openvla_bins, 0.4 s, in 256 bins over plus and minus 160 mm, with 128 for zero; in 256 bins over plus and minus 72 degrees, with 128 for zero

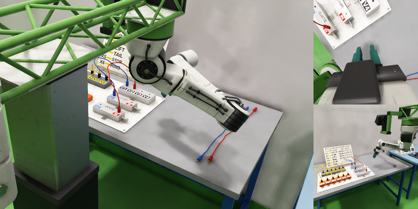R 48 -54 1618, -35 59 72, 78 -24 58, 26. Base. Camera 1813, 8 -85 -53

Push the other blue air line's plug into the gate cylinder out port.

128 128 128 128 128 128 72 105 114 128
